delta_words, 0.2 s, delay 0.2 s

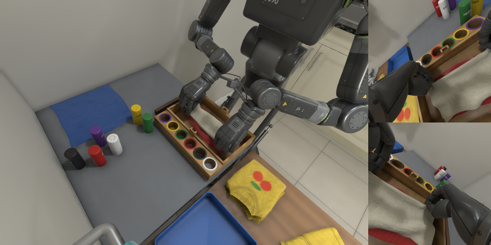R 69 556 500, -18 97 -16, -74 -24 -63, 0, tips 16 53 119, 22 58 126, 3 56 125, -13 52 122, -27 53 110. L 183 558 363, 6 99 10, 76 -11 64, 0, tips 16 -53 119, 21 -57 125, 5 -54 124, -13 -51 122, -27 -53 109. Base. Camera 608, 6 78 62, 100 -8 0

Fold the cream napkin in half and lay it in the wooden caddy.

R left 7 down 7 near 6t503517489i498481492m501492496r500500500l500500500 L left 8 down 7 near 6 tipaway 0t504484491i498518492m500505497r500500500l500500500 B500500500
